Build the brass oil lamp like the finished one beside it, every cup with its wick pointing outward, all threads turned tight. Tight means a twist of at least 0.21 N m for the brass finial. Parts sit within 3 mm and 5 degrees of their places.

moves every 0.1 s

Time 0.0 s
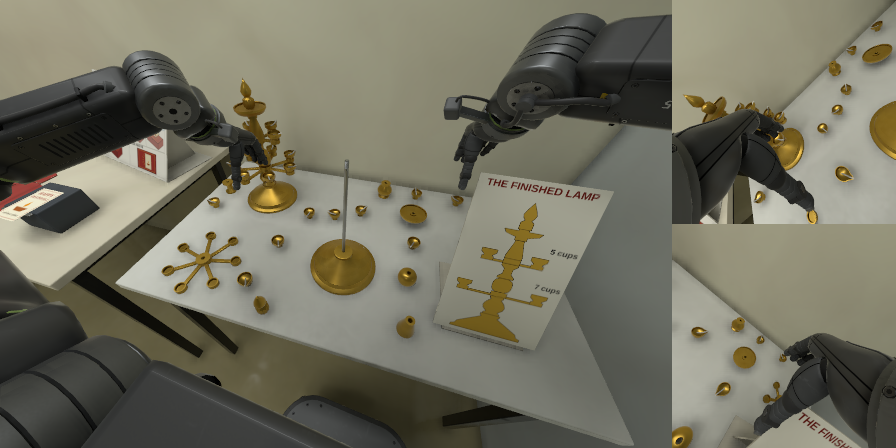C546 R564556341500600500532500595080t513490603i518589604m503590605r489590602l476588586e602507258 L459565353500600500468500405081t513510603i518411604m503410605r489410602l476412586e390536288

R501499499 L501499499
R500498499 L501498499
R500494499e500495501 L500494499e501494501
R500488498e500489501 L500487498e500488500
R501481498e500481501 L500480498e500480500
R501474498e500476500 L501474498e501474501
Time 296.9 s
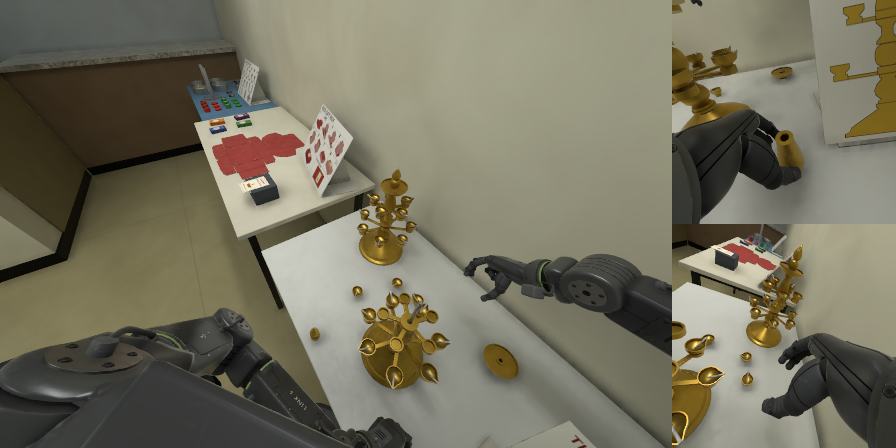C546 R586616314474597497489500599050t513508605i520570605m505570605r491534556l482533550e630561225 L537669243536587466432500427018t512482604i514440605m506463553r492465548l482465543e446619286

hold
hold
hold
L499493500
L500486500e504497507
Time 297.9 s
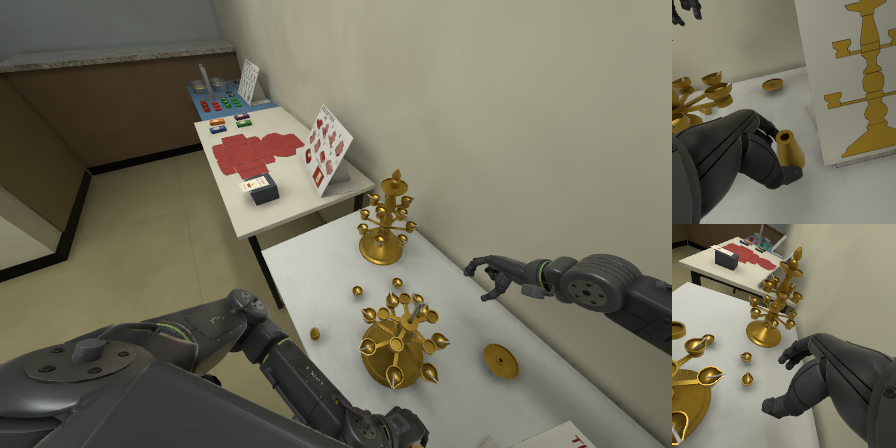C546 R586616314474597497489500599050t513508605i520570605m505570605r491534556l482533550e630561225 L544657246528587460422497438018t514482605i514440605m506463553r491465547l482464543e455613297

L527451516498526504500e544446552
L525444518499526504500e543436550
L522439519499526504500e540426547
L518433522499524504500e534418542
L514430524500521503500e526415535
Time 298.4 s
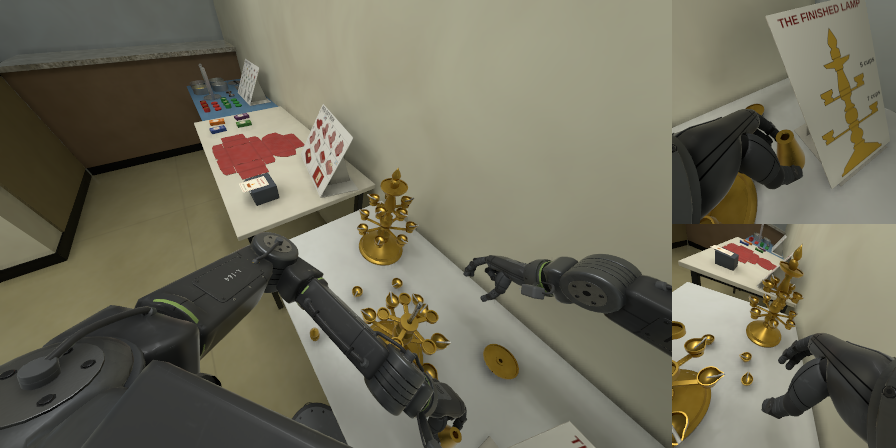C546 R586616314474597497489500599050t513508605i520570605m505570605r491534556l482533550e630561225 L554636253508588452405491469018t514482605i514440605m506462553r491465547l482464543e471588316

L509428527500516502500
L504428529500512501500
L498429533
L492431536500502499500
L487435541500496498500e465451511
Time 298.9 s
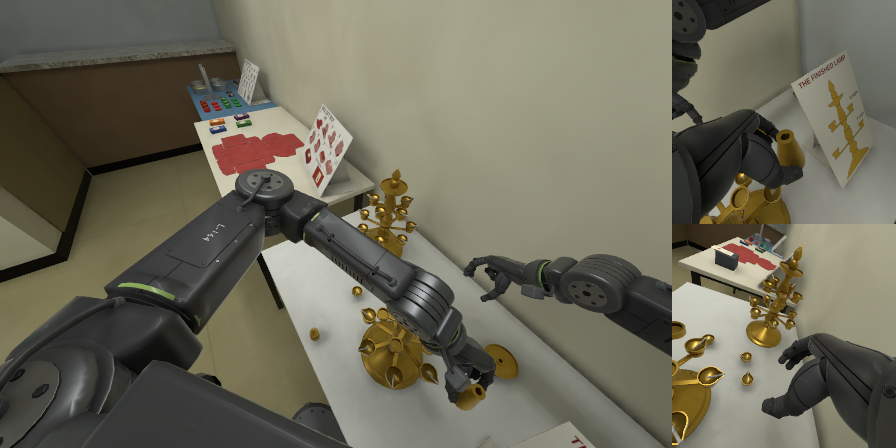C546 R585616314474597497489500599050t513508605i520570605m505570605r491534556l482533550e629561225 L555609265498588452402490484018t514482605i514440605m506463553r491465547l482464543e471560325

Re500499501 L481440545500492497500e455460508
L476448551500487496500e446470505
L471457556500484495500e439479501
L467471561501481494500e434490497
L465485563501479494500e434499493
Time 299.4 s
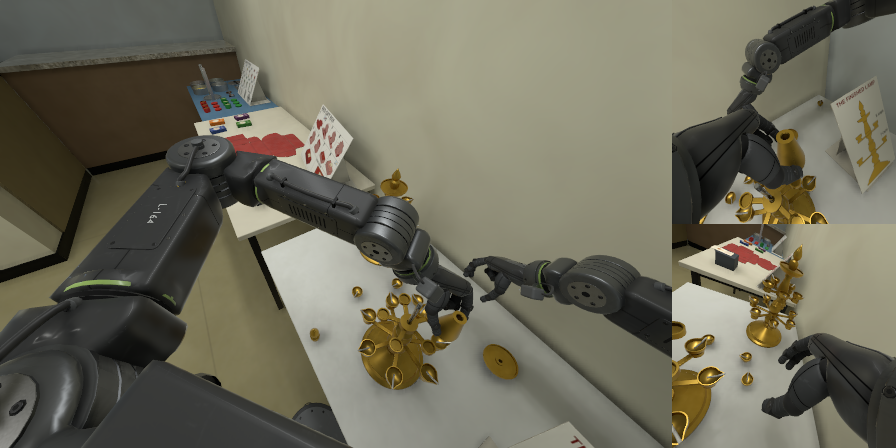C546 R586616314474597497489500599050t513508605i520570605m505570605r491534556l482533550e630561224 L547590285511588454405495468018t514482605i514440605m506463553r491465547l482464543e450548327

L468500558501479495500e443506491
L473511549501481496500e454512491
L482512533501487497500e471511493
L490508518e484507496
Le494502498
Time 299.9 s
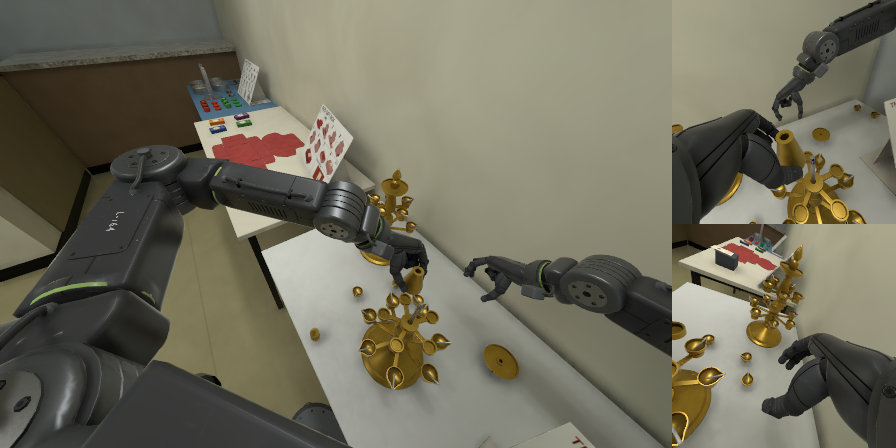C546 R586616314474597497489500599050t513508605i520570605m505570605r491534556l482533550e630561224 L539591303526587459415501448018t514482605i514440605m506463553r491465547l482464543e433551324

hold
hold
L498499499
L502500493
L508503483
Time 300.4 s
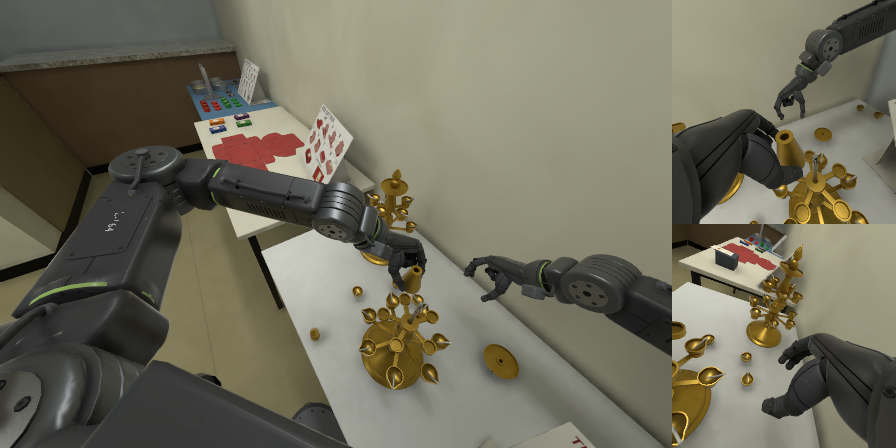C546 R586616314474597497489500599050t513508605i520570605m505570605r491534556l482533550e630561224 L539592303527587459415501447018t514482605i514440605m506462553r491465547l482464543e433551324

L513506477
L513508477
L510509483
L505508489
L501506494
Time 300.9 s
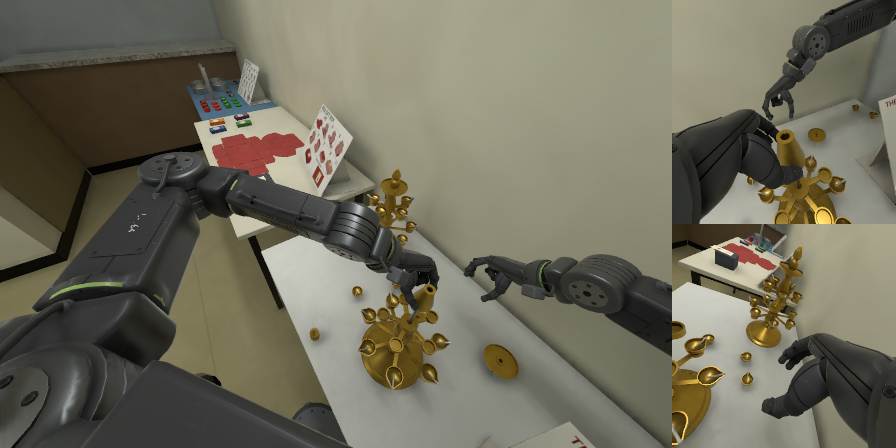C546 R586616314474597497489500599050t513508605i520570605m505570605r491534556l482533550e630561224 L543595296526587459415501447018t514482605i514440605m506463553r491465547l482464543e439554326

L499505498
L498504499
L498504499
L499503499
L499502499
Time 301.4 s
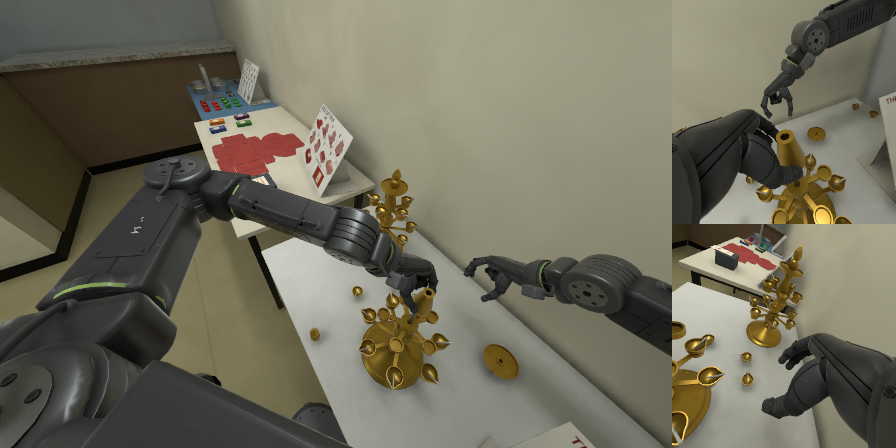C546 R586616314474597497489500599050t513508605i520570605m505570605r491534556l482533550e630561224 L543598296527587459415501447018t514482605i514440605m506463553r491465547l482464543e440556325

Lt502468488i504531487r500499500
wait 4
L498498499
hold
hold
L499506499
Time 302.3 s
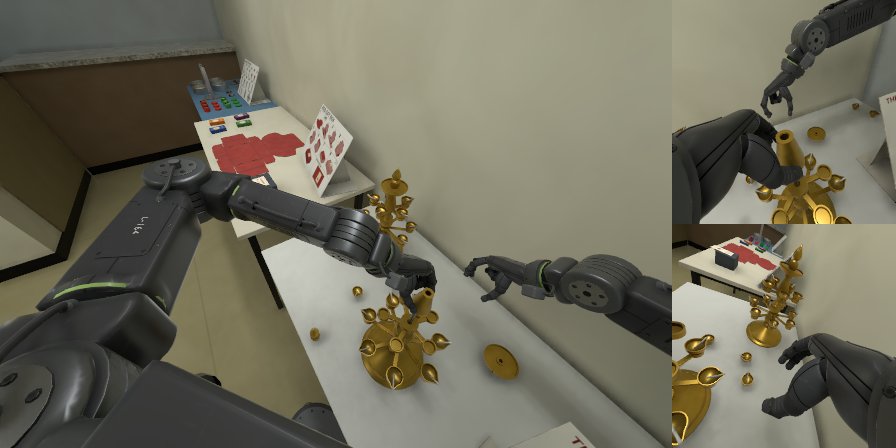C546 R586616314474597497489500599050t513508605i520570605m505570605r491534556l482533550e630561224 L543598296527587459415501447018t514482605i512440605m506462553r491464547l482464543e439556325

L499516499
L499528499t501468487e500516499
L499536499
L499539499
L499539499
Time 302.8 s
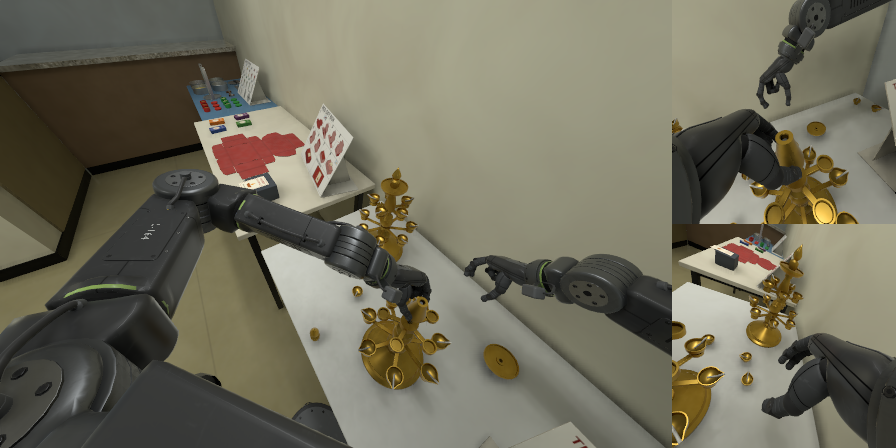C546 R586616314474597497489500599050t513508605i520570605m505570605r491534556l482533550e630561224 L543608296527587459415501447018t513482604i512440605m506463553r491464547l482464543e440563325

L499533499
L499526499
L499515499
L499507499
hold
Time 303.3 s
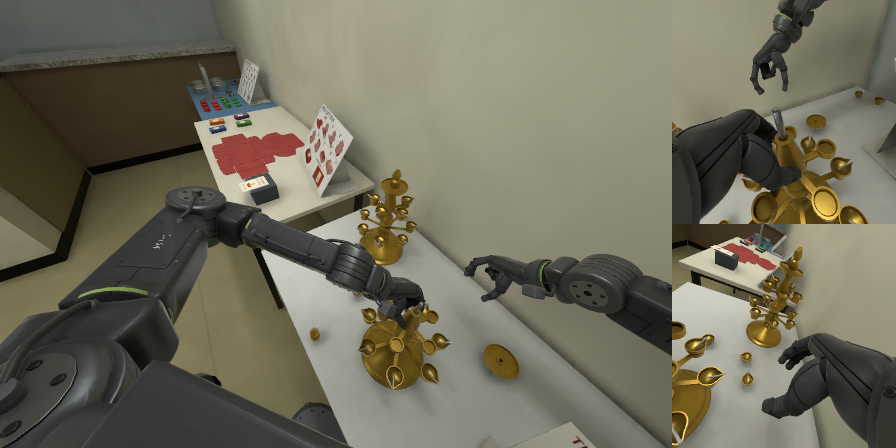C546 R586615314474597497489500599050t513508605i520570605m505570605r491534556l482533550e630561224 L543618296527587459415501447018t512482604i512440605m506462553r491464547l482464543e440570323

hold
L499501499t501475493i504524492
Lt500491498i501509498
Lt500501500i500499500
Lt500501500i500499500
Lt500501500i500499500
Lt500501500i500498500
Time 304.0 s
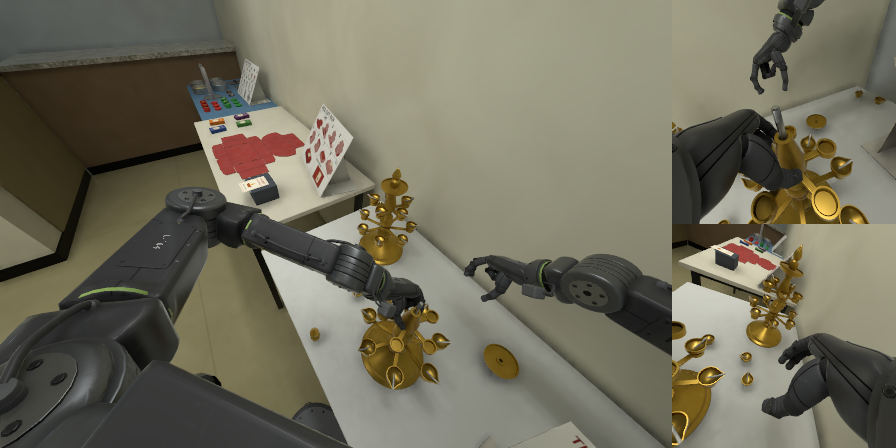C546 R586616314474597497489500599050t513508605i520570605m505570605r491534556l482533550e630561224 L543618296527587459415501447023t512485604i512437605m506463553r491464547l482464543e440570323

Lt500506499i500495500m500500501r500501501l500501501
Lt500511499i500489500m500501505r500500503l500500502
Lt500508500i501492500r500501504l500501503
Lt500504500i501496500m500500505l501502505
Lt500500501m500500505r500502504l500501503
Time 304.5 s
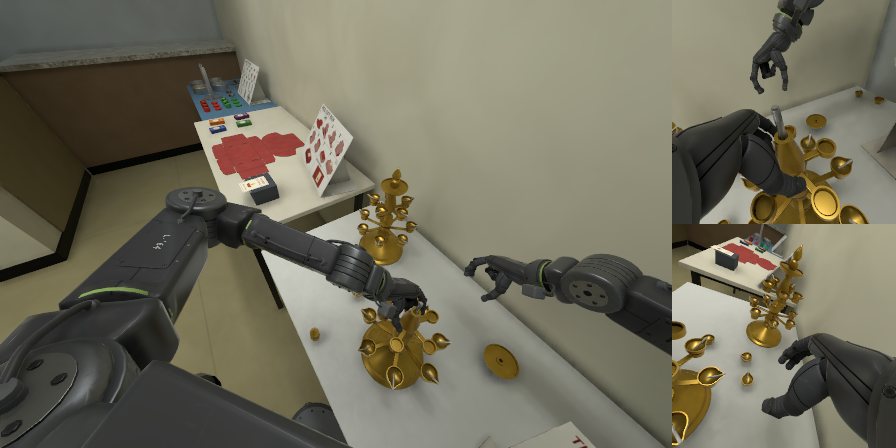C546 R586615314474597497489500599050t513508605i520570605m505570605r491534556l482533550e630561224 L543618296527587459415501447036t512494604i513428605m506463558r491465551l482466547e440570323

Lr500501504
L498499500t500499500m500500503r500501503l500500501
hold
L497497502r500500501
L495493505l501500501
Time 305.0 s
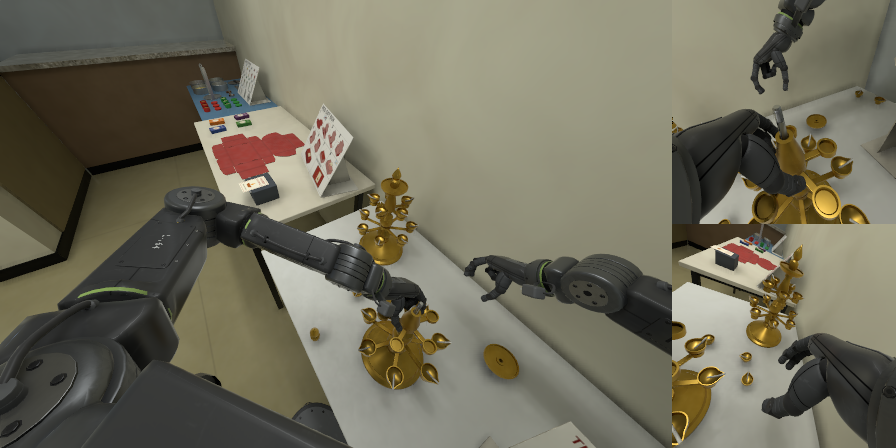C546 R586616314474597497489500599050t513508605i520570605m505570605r491534556l482533550e630561224 L543618296527587459415501447035t512493604i513428605m506463562r491466555l482467549e440570323

L492489510
L488484517501502500500
L485482523503505501500l500501501e486468502
L483483525507510502500e488463502
L483487525510515502500e491463501
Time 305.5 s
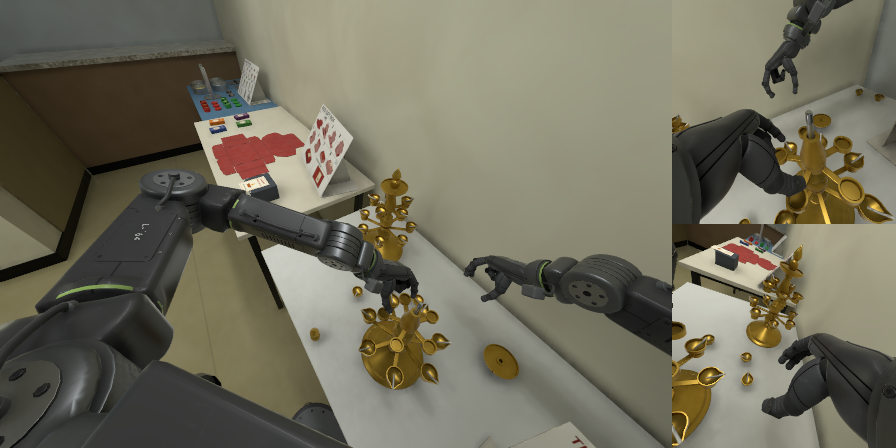C546 R586616314474597497489500599050t513508605i520570605m505570605r491534556l482533550e630561224 L538613304523589461412502453035t512493604i513428605m506463562r491466555l482467550e435561324

Re500502500 L483493524512518502500e493467500
L484497523512519502500
L488500516509514501500
hold
L497499503
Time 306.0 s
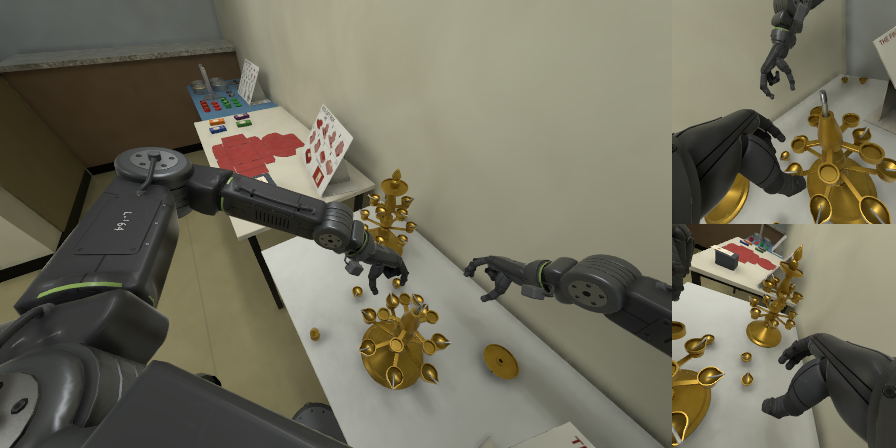C546 R586616314474597497489500599050t513508605i520570605m505570605r491534556l482533550e630561224 L533612312515594469404506471035t512493604i513428605m506463562r491466555l482468550e432552324

hold
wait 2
Li500499500m500500501
Lt500504501i502495501m499499510
Lt500510501i504490501m499492527
Lt500515499i505486499m499469539
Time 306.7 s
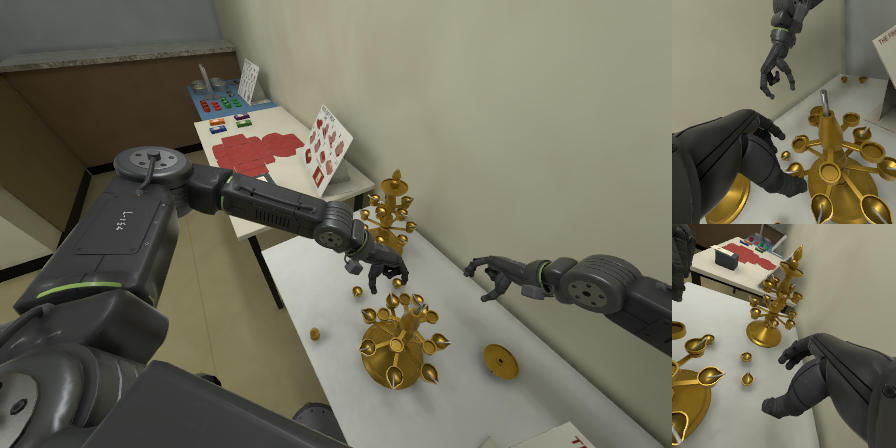C546 R586616314474597497489500599050t513508605i520570605m505570605r491534556l482533550e630561224 L533612312514594469404505472042t512497605i514422606m504463574r491466555l482468550e432551324

Lt500513498i505489498m501450531
Li504493498m501461515
L499500499m501476502
Lm500490500
hold
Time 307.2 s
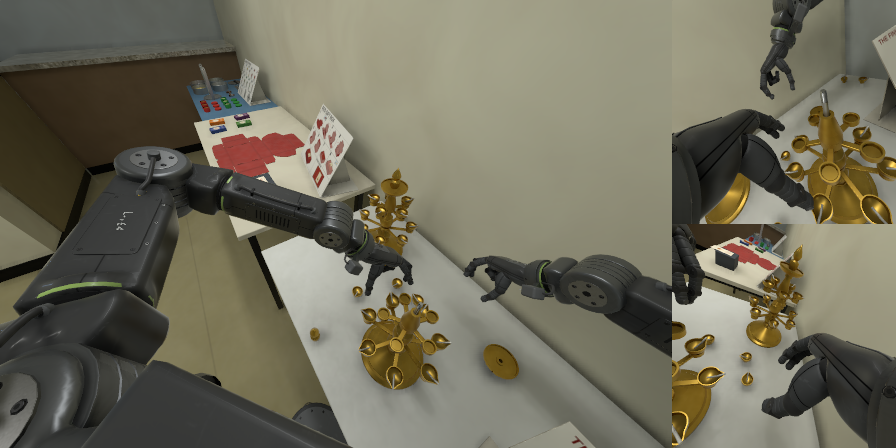C546 R586616314474597497489500599050t513508605i520570605m505570605r491534556l482533550e630561224 L533612312514594469404505472081t512510603i520411604m505413605r491466555l482468550e432551324

hold
L495503506505506500500t500490501i500510501m500508500
L490507513509513500500t500484501i500515501m500512500
L486511518511518499500t500485501i500515501m500511500
L484514519512521499500t500494500i500506500m500511500
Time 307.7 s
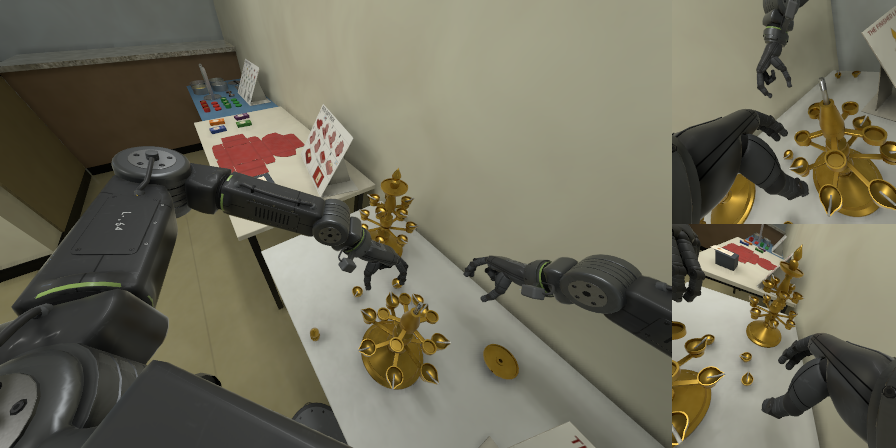C546 R586616314474597497489500599050t513508605i520570605m505570605r491534556l482533550e630561224 L531614315511596475402507483061t512497604i520425605m505422605r491466555l482467550e431551324

L483516518512522498500t500495500i500505500m500505500
L484517518512522498500m500505500
L484519517511522498500t500493500m500501500
L485520516511522498500t501485499i499506500m500506499r500500498l501499498
L486522515510522498500t500501500i499500500m500501500r500500501l501500500
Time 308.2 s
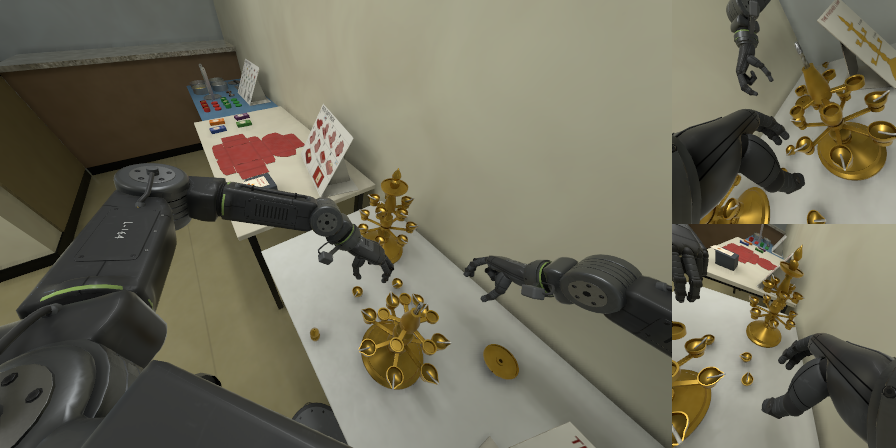C546 R586616314474597497489500599050t513508605i520570605m505570605r491534556l482533550e630561224 L525621323508599487402510514045t512488604i520431605m505429605r491466555l482467550e429558322

L487523515510523497500i500499500r500500501
L488524514510523497500t500508500r500500501l500500501e505519499
L489525514509523497500t500503500
L490525513509523497500
L491526513509523497500
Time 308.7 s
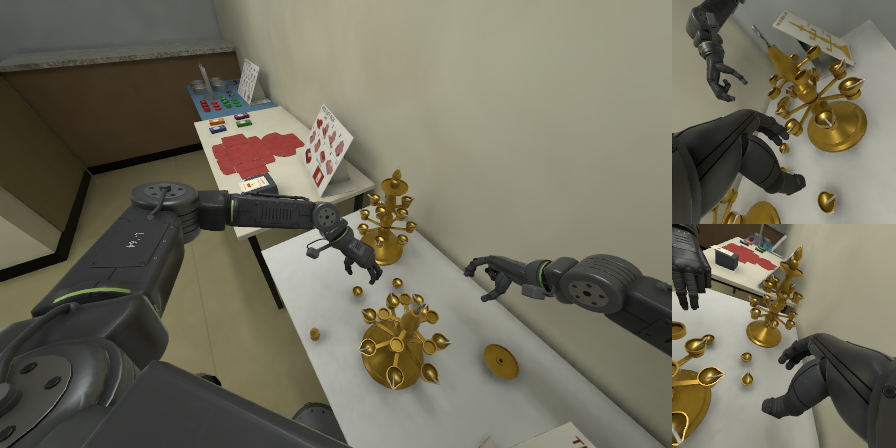C546 R586616314474597497489500599050t513508605i520570605m505570605r491534556l482533550e630561224 L520631330510599497412510546050t512492604i520430605m505429605r491466556l482467550e430566321

L492527512508523497500
L493528512508523497500
L494528511508523497500
L495529511508523497500
L497529511507523497500
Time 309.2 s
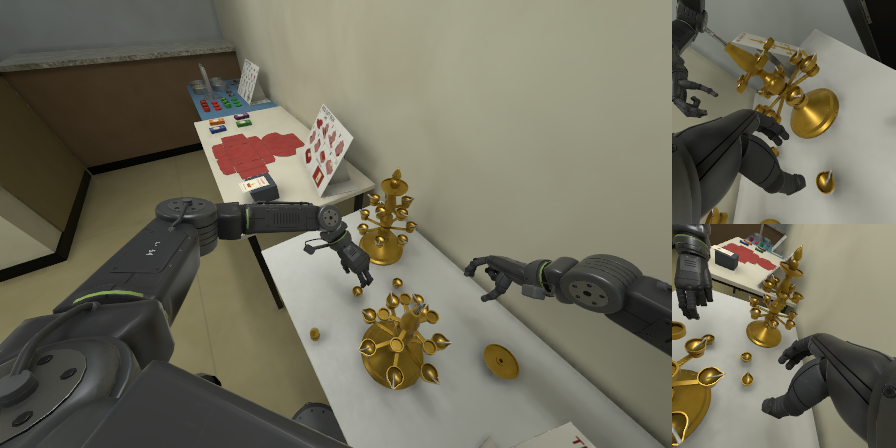C546 R586616314474597497489500599050t513508605i520570605m505570605r491534556l482533550e630561224 L518642335514599504431507572050t512492604i520430605m505429605r491466556l482467550e436574321

L499529510507524497500e528515501
L502529509507524497500e531514500
L504529509507524496500e534514499
L507529508507523496500
L508527507506522496500
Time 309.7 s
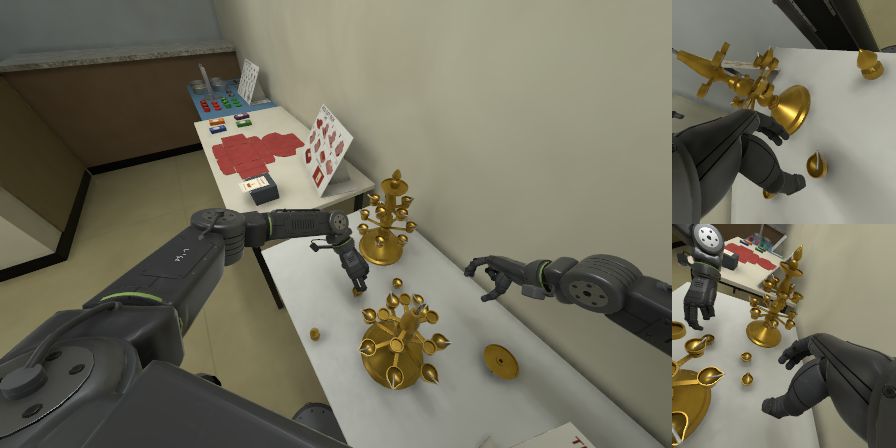C546 R586616314474597497489500599050t513508605i520570605m505570605r491534556l482533550e630561224 L519654339521597506459503591050t512492604i520430605m505429605r491466556l482467550e448581321

L507519504505516497500
hold
L501503500
hold
hold
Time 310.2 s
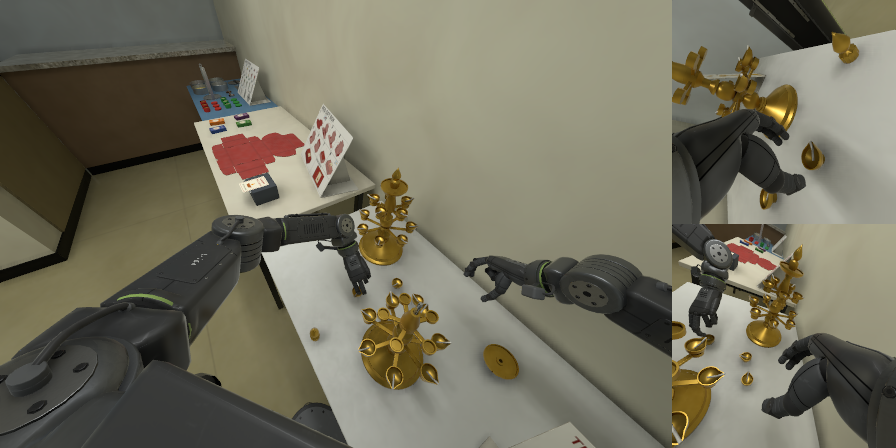C546 R586616314474597497489500599050t513508605i520570605m505570605r491534556l482533550e630561224 L521659341525597507472500596050t512492604i520430605m505429605r491466556l482467550e455584320

hold
L499513497
L498526494
L500535494
L502533496
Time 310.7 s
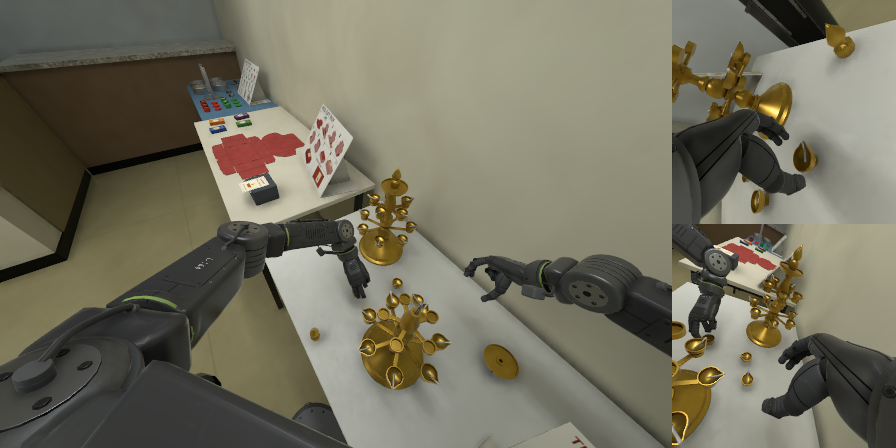C546 R586616314474597497489500599050t513508605i520570605m505570605r491534556l482533550e630561224 L521666340525597507472500596050t512492604i520430605m505429605r491466556l482467550e457588318

L502523498
L501512498
L500504499
hold
hold
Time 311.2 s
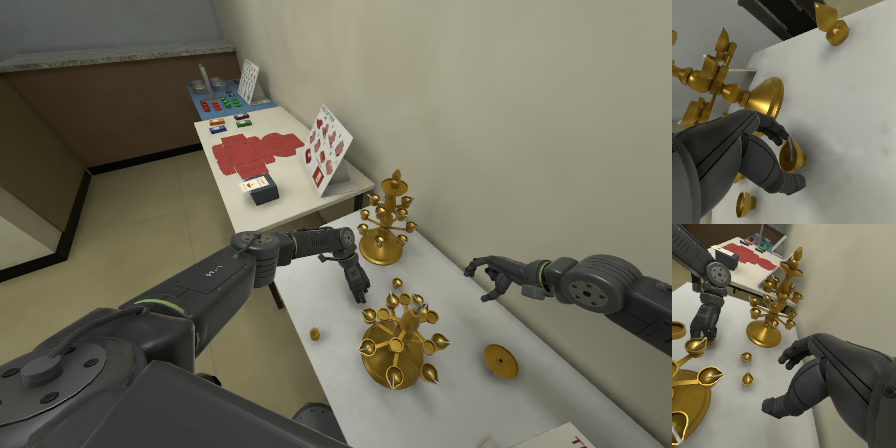C546 R586616314474597497489500599050t513508605i520570605m505570605r491534556l482533550e630561224 L522672339525597507472500596050t512492604i520430605m505429605r491466556l482467550e462591315

hold
Lt500494500i500505500m500505500
hold
Li500505500m500505500
Lt500496500i500505500m500505500
Lt500496500i500505500m500505500
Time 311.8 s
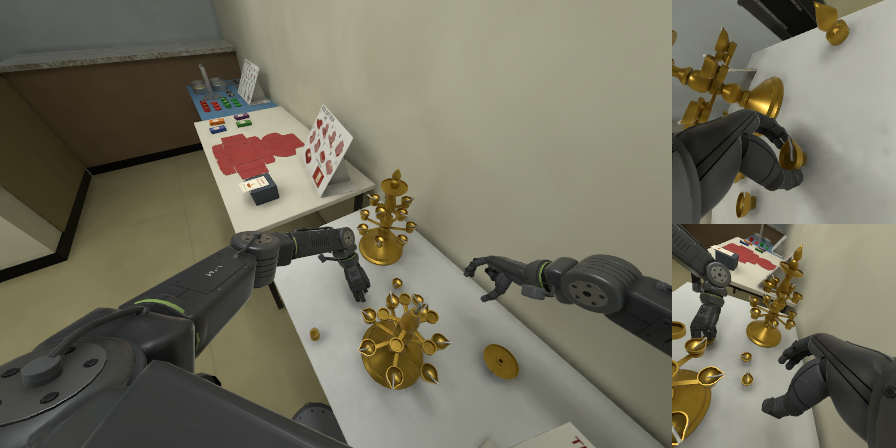C546 R586616314474597497489500599050t513508605i520570605m505570605r491534556l482533550e630561224 L522672339525597507472500596037t513486604i520437605m505436606r491466556l482467550e462591315

Lt500496500i500505500m500505500
Lt500496500i500505500m500505500
Lt500501500i500500499m500506500
Li500499500m500506500
Lt501495499i500503500m500501499
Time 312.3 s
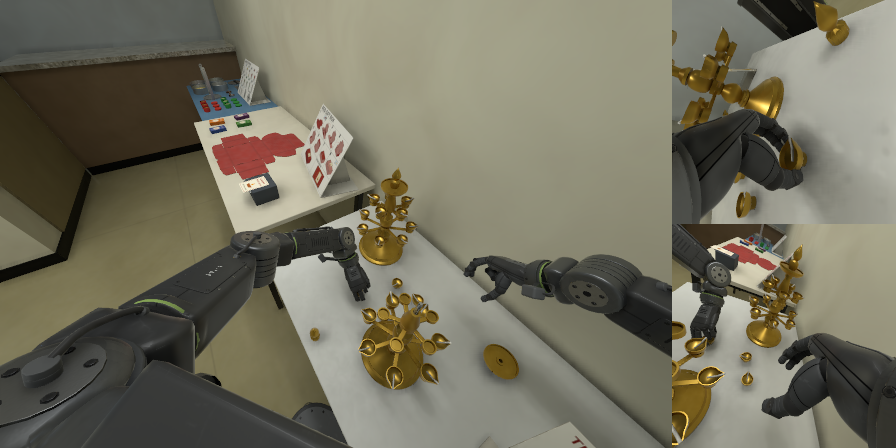C546 R586616314474597497489500599050t513508605i520570605m505570605r491534556l482533550e630561224 L522672339525597507472500596033t512486605i520438605m505442606r491466556l482467550e462591316

Lt501488498i499505499m500502498r500500498l500500498
Lt501490499m500501499
L499496499t500493499i500503499m500502499r500500497
L499490499t500493499i500504500m500503499l501500498
L500479501500498500500t500491499i500505500m500504499r500500498
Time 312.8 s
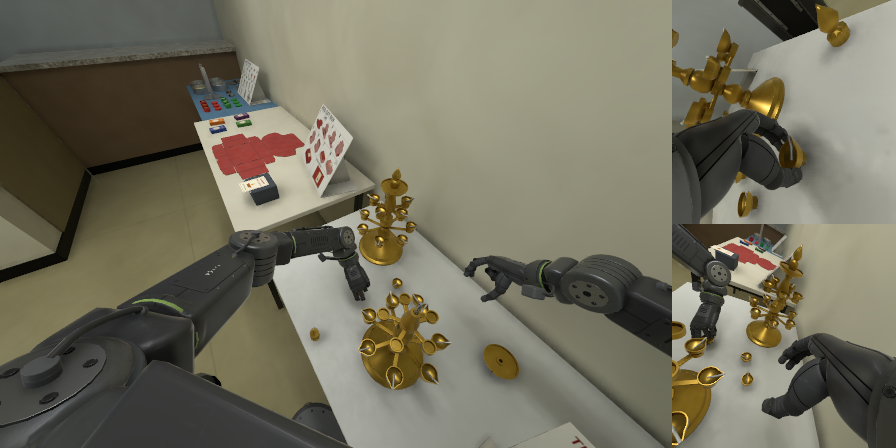C546 R586616314474597497489500599050t513508605i520570605m505570605r491534556l482533550e630561224 L522670339525597507472500596031t513484604i520439605m505441605r492466553l482467547e461591316

L502467504501495500500r500500498l501499498e481480511
L507454507504490500500r500500498l500500498e475473515
L513446506506485500500t501490498i499505499r500500498l500500498e473467516
L520440502507480500500t501489498i499506499m500505499r500500498l500500498e475464515
L526437494507478500500r500499498e480462513
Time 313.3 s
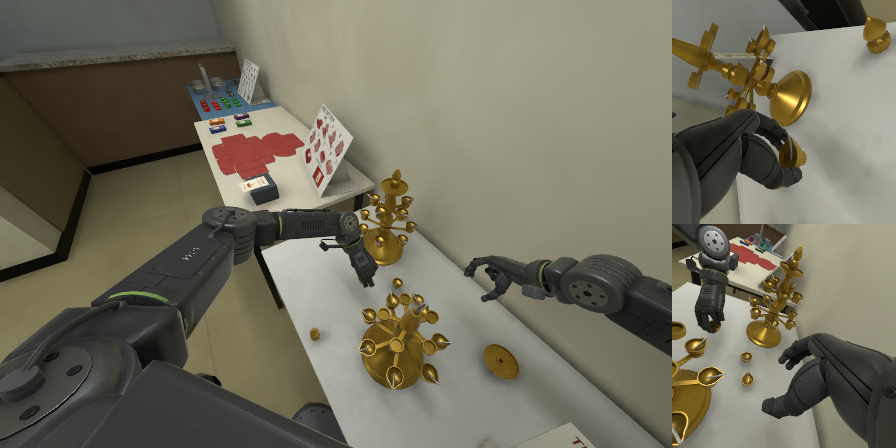C546 R586616314474597497489500599050t513508605i520570605m505570605r491534556l482533550e630561224 L527651342521596519455493589030t513483605i520440606m505441606r492466550l482467544e451580321

L530437486506476500500t501488497i499507498m500506498r500499498e487460512
L532438478505476500500l500499499e494458511
L532440471503477500500r500499499e502457510
L532442466502478500500t501487498i499506499
L531443462500479500500
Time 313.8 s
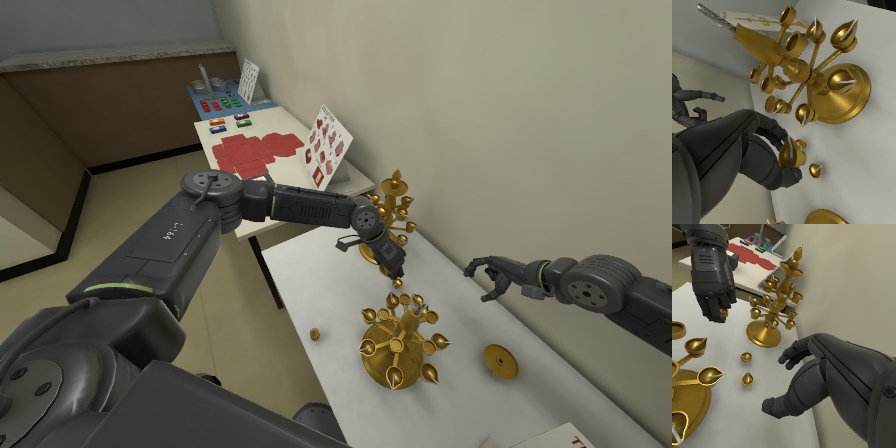C546 R586616314474597497489500599050t513508605i520570605m505570605r491534556l482533550e630561224 L540627333513594531430486570030t512483604i520440605m505441605r492465548l482466543e449563326

L530445459499479499500
L529447456498480498500r500499499l500499499
L527450453497481498500e523461500
L525452449496482497500
L524455446496483497500
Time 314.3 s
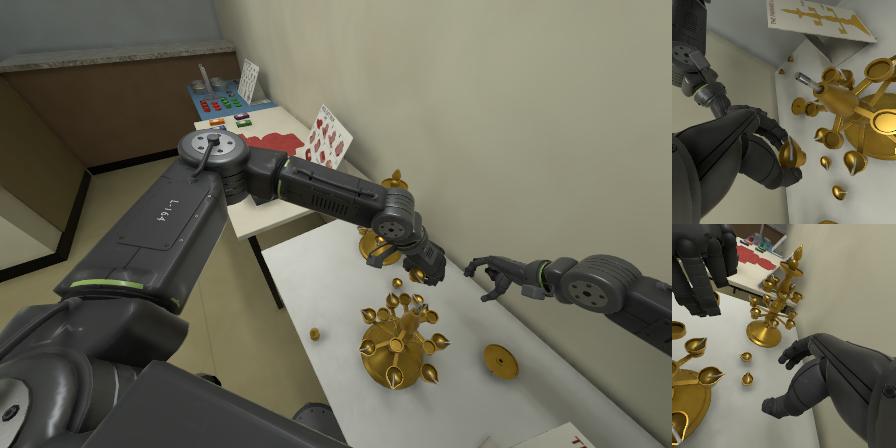C546 R586616314474597497489500599050t513508605i520570605m505570605r491534556l482533550e630561224 L551607315506595531413490549030t513483605i520440605m505441605r492464547l482465542e457546327

L521460442496484496500
L518467438496485496500
L509483438496486496500
L498505441496487496500
L489525454496488496500
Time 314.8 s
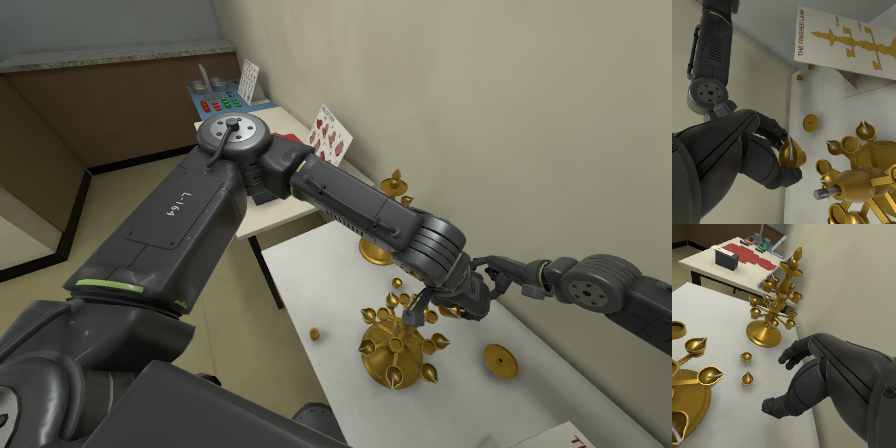C546 R586616314474597497489500599050t513508605i520570605m505570605r491534556l482533550e629561225 L555599291505596528405496531030t513483605i520440605m505441605r492464547l482465542e468540325

L484538470497490496500
L486535485497493497500
L490524493498496498500
hold
hold
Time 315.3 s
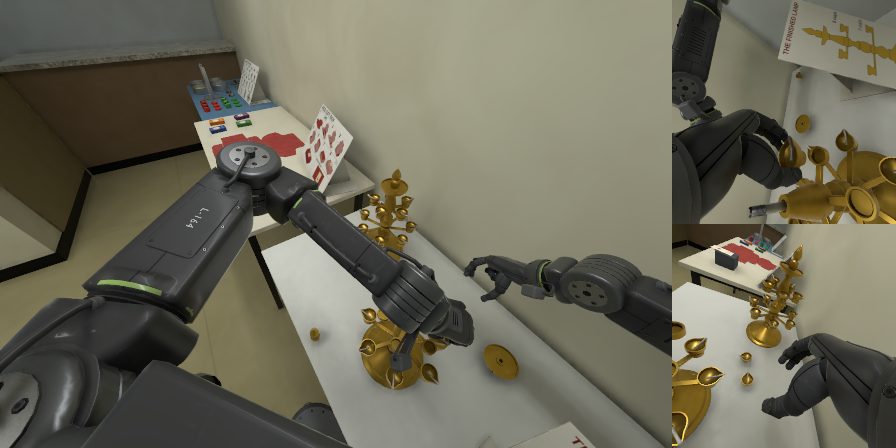C546 R586616314474597497489500599050t513508605i520570605m505570605r491534556l482533550e630561224 L552610286506597525403500523030t513483605i520440605m505441605r492464547l482465542e469551326

hold
hold
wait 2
L499499501
hold
hold
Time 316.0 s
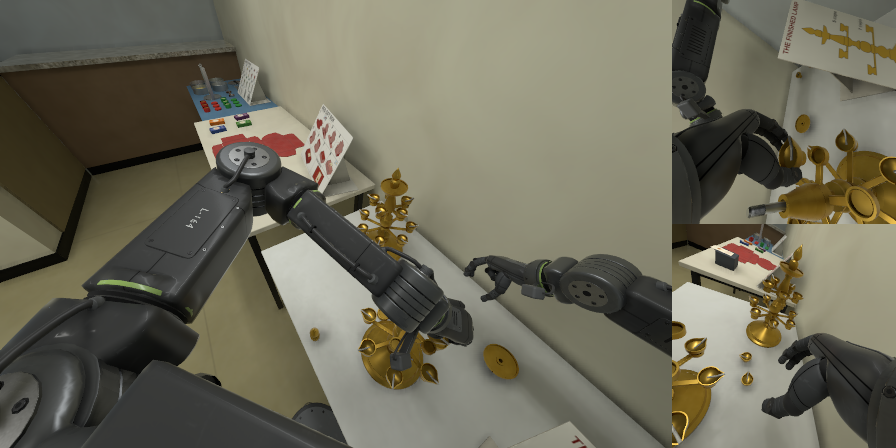C546 R586616314474597497489500599050t513508605i520570605m505570605r491534556l482533550e630561224 L552610286506597525403500523030t513483605i520440605m505441605r492464547l482465542e468551326

hold
L497505495502499500500
L496511491
L496515490502500500500e508509498
L497515492502500500500
L497512495
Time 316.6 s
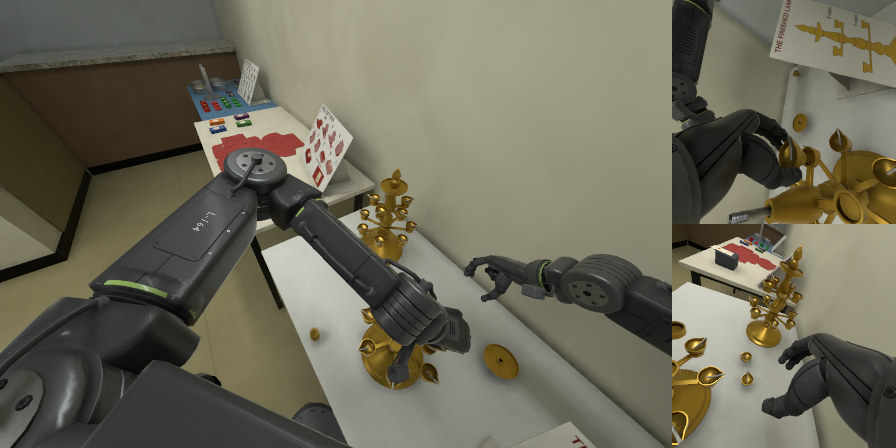C546 R586616314474597497489500599050t513508605i520570605m505570605r491534556l482533550e630561224 L551614284505596527403499523030t513483605i520440605m505441605r492464547l482465542e470553325

L498509497
L498508499
L499507499
hold
L499502499
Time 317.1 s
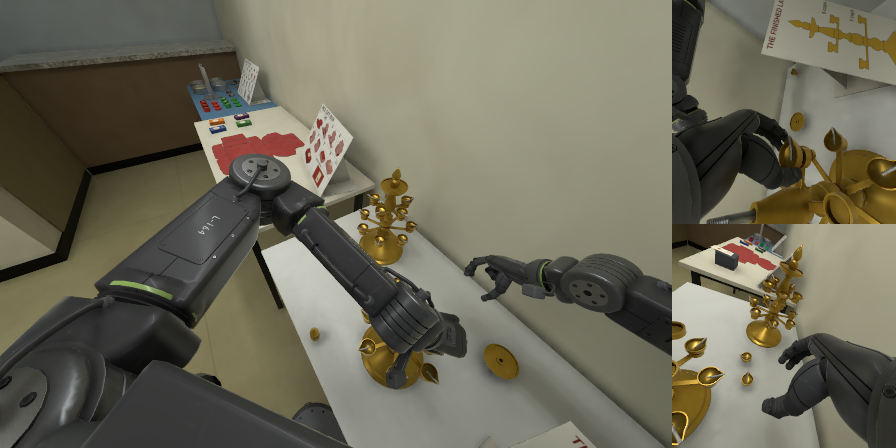C546 R586615314474597497489500599050t513508605i520570605m505570605r491534556l482533550e630561224 L551617283505596528403499523030t513483605i520440605m505441605r492464547l482465542e471556325

hold
hold
hold
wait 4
R488509503503496496500 Lt500494499i500503499m500503499
R478519508506492492500 Lt499500500i500501500m500501500
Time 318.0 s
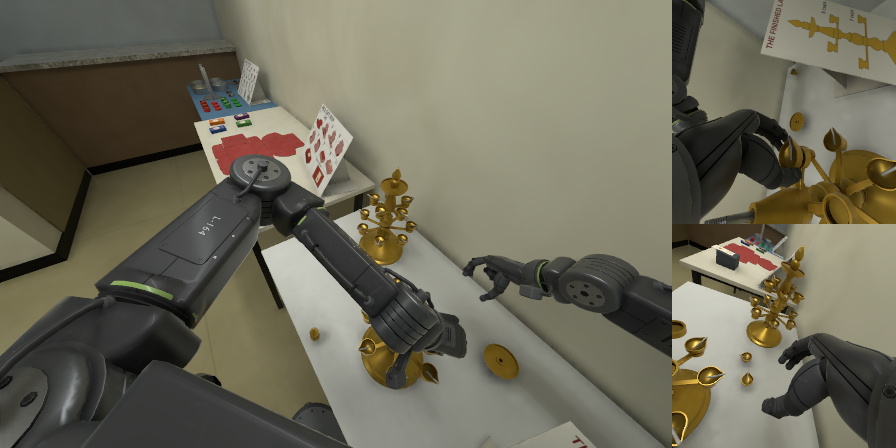C546 R584617315476597498487499599050t513508605i520570605m505570605r491534556l482533550e630561225 L551617283505596528403499523031t512484605i520440605m505441605r492464547l482465542e471556325

R471529515509488488500 Lt500501500i500499500m500499500
R469533520510486487500 L498499499t500501500i500498500m500498500
R472535522511483487500 L499498499t500501500i500497500m500497500
R476534521511481488500 L499496499t500502500i500497500m500497500
R482532519510480490500e488512528 L499490499t500508500i500492500m500491500r500500502l500501503
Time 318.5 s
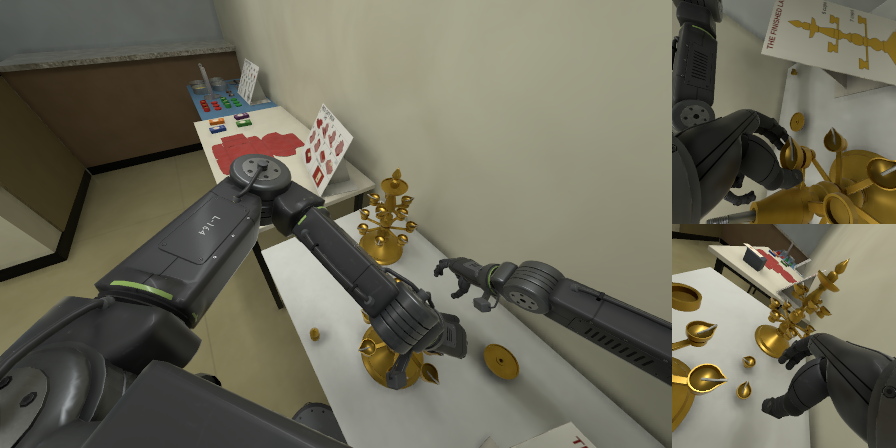C546 R575630323492599508465490593050t513508605i520570605m505570605r491534556l482533550e626569236 L551617283505596528403499523037t512486605i520436605m505437606r492464547l482465542e471556325

R485530517508479492500e489507526 L498483497499500500500t500507500m500491500r500501503
R489528515506477494500 L493475490497500501500r500502506l501502505
R491526513505476495500 L484471482493500502500t501501500l500501502
R494523512504476496500 L468474482487501504500r500500503l501502503
R495521511502477497500 L452483488481501507500r500500502
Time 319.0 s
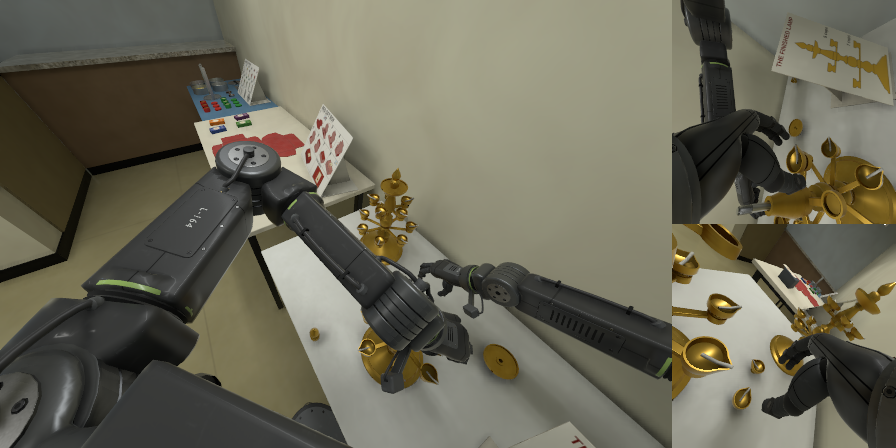C546 R571642329496599513437488576050t513508605i520570605m505570605r491534556l482533550e622571247 L545608279503598519403498523050t513492605i520430605m505429605r492466553l482467548e468551326

R497519510501477497500 L441494504478500508500l501501502
R497517509500476497500 L437503520477499508500r500500502
R497516507499475498500 L438510533478497507500e412498491
R498515506499475498500 L441515540479494506500l500499501e415501484
R499515505498475499500 L444519544481491504500e421507478
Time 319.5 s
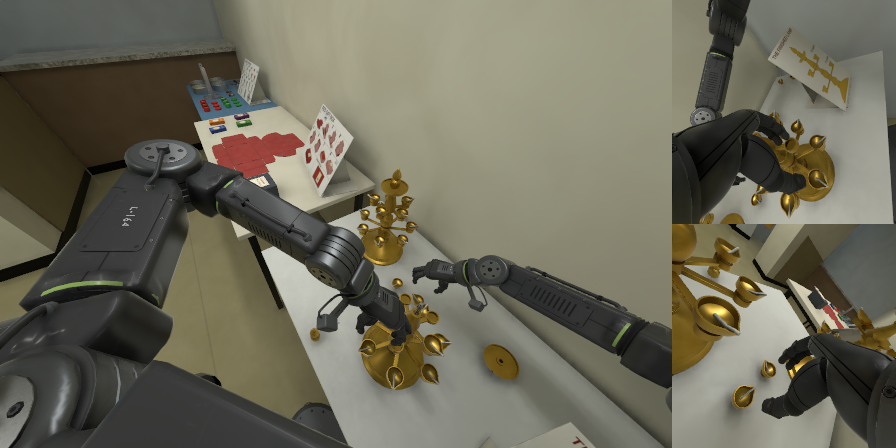C546 R571649332496599510415491551050t513508605i520570605m505570605r491534556l482533550e616577253 L521610287493599490402495521050t513492605i520430605m505429605r492466555l482467550e438549325

R499515505497476498500 L445523545483488503500
R500515504497476498500 L444526544485486501500
R500514504497476497500 L443529541488483500500
R501514503497476497500 L442532537491480499500
R501513503497476496500 L442535531493478499500e450511460
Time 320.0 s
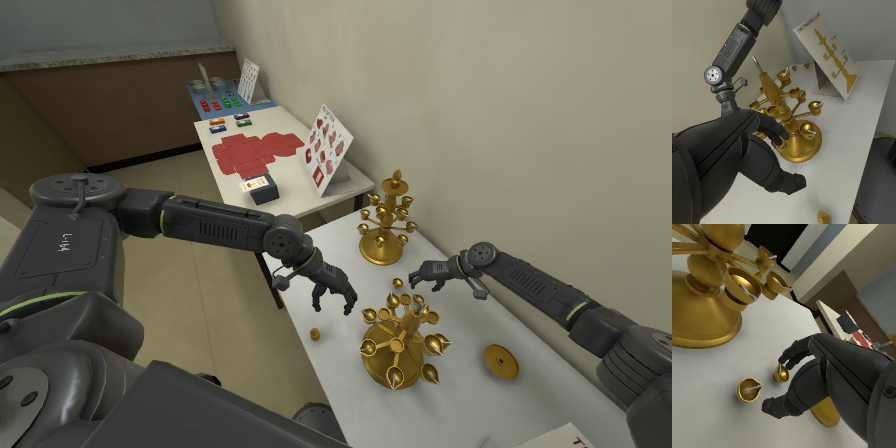C546 R571656334496600504402495521050t513508605i520570605m505570605r491534556l482533550e607583262 L499621304497595470400497500050t513492605i520430605m505429605r492466555l482467550e410555312

R502513502496476496500 L444537524495476498500
R502511501496478496500 L446538516497476498500
R502508500497484497500 L451537507499476498500
L458533500500479498500
R501501499 L472523497501485499500
